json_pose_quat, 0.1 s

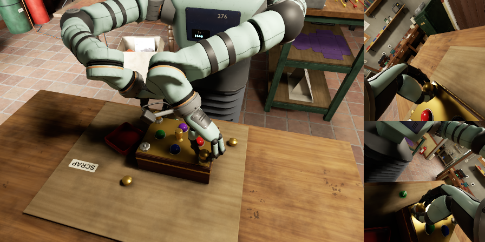R 506 -77 116, 0 0 -100, -50 87 0, 19, tips 13 23 104, 20 55 105, 6 55 105. L 606 73 116, 0 0 -100, -26 -97 0, 19, tips 13 -23 104, 20 -55 105, 6 -55 105. Base. Camera 946 119 558, -68 -20 -70, -26 97 -2
{"right": {"position": [0.506, -0.077, 0.116], "rotation": [0.000, 0.259, -0.966, 0.000], "gripper": 0.019, "thumb": [0.013, 0.023, 0.104], "index": [0.020, 0.055, 0.105], "middle": [0.006, 0.055, 0.105]}, "left": {"position": [0.606, 0.073, 0.116], "rotation": [0.002, -0.991, 0.132, 0.001], "gripper": 0.019, "thumb": [0.013, -0.023, 0.104], "index": [0.020, -0.055, 0.105], "middle": [0.006, -0.055, 0.105]}, "base": [0.000, 0.000, 0.000]}

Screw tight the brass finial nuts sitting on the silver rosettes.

{"right": {"position": [0.507, -0.077, 0.116], "rotation": [0.001, 0.183, -0.983, 0.000], "gripper": 0.003, "thumb": [0.015, 0.039, 0.099], "index": [0.019, 0.047, 0.103], "middle": [0.005, 0.049, 0.103]}, "left": {"position": [0.607, 0.073, 0.116], "rotation": [0.003, -0.978, 0.209, 0.001], "gripper": 0.003, "thumb": [0.014, -0.037, 0.099], "index": [0.019, -0.048, 0.103], "middle": [0.005, -0.048, 0.102]}}
